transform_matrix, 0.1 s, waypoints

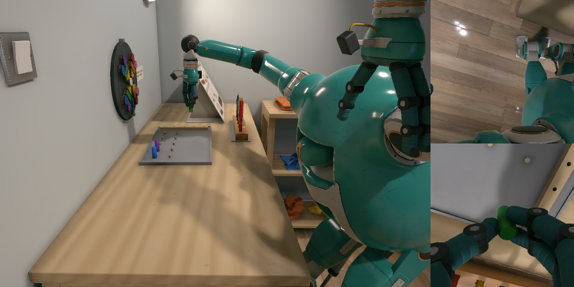R 368 -586 152, 1 -5 -100, 20 -98 5, 5, tips 0 -10 145, 12 11 146, -12 13 147. L 242 285 310, 0 0 -100, 0 -100 0, 126, tips 0 75 145, 12 -74 147, -12 -74 147. Base. Camera 580 645 441, -23 -91 -35, -97 25 0
right matrix: 0.980 0.200 0.006 0.368 0.201 -0.978 -0.051 -0.586 -0.004 0.051 -0.999 0.152; gripper: 0.005; thumb: 0.000 -0.010 0.145; index: 0.012 0.011 0.146; middle: -0.012 0.013 0.147
left matrix: 1.000 -0.001 0.000 0.242 -0.001 -1.000 -0.001 0.285 0.000 0.001 -1.000 0.310; gripper: 0.126; thumb: 0.000 0.075 0.145; index: 0.012 -0.074 0.147; middle: -0.012 -0.074 0.147
base: 0.000 0.000 0.000

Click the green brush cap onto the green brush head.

right matrix: 0.999 0.037 -0.015 0.325 0.036 -0.998 -0.052 -0.588 -0.016 0.052 -0.999 0.171; gripper: 0.000; thumb: 0.000 0.004 0.138; index: 0.012 0.001 0.142; middle: -0.012 -0.001 0.142
left matrix: 1.000 0.000 0.000 0.242 0.000 -1.000 -0.001 0.285 0.000 0.001 -1.000 0.310
base: 0.000 0.000 0.001
